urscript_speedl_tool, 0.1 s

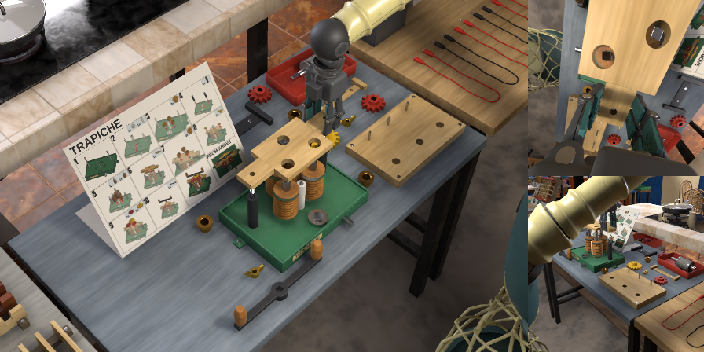R 136 1198 1227, -1 100 -1, -70 0 71, 48. Base. Camera 1407, 0 75 66, 100 0 0

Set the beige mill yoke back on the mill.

speedl(in_tool([-0.004, -0.001, 0.090, 0.00, 0.05, 0.00]), a=5)
rq_move(169)
set_base([0.000, 0.000, 0.00])
